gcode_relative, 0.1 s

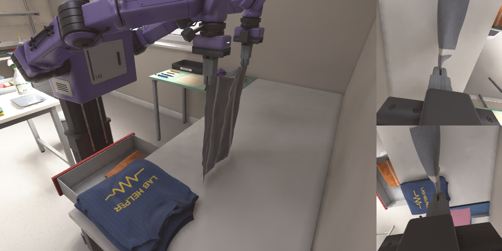R 613 -60 1221, 0 0 -100, 99 -12 0, 3. L 645 202 1221, 0 0 -100, -99 13 0, 3. Base. Camera 843 -617 1416, -41 76 -50, 88 48 0

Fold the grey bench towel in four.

T1 G91 G1 X-7.8 Y0.7 Z-6.5 A0.0 B0.0 C0.0 S0.1
T2 G91 G1 X-7.9 Y1.2 Z-6.6 A0.0 B0.0 C0.0 S1.0
